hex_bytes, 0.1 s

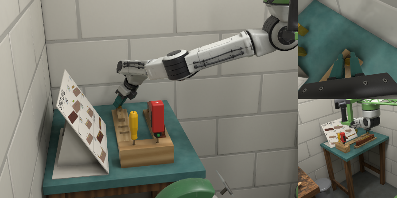R -159 698 1812, -48 81 33, 56 0 83, 19. Base. Camera 1549, -1 35 94, 100 3 0

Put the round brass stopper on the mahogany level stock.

7EF81477D800800800DEC800800800
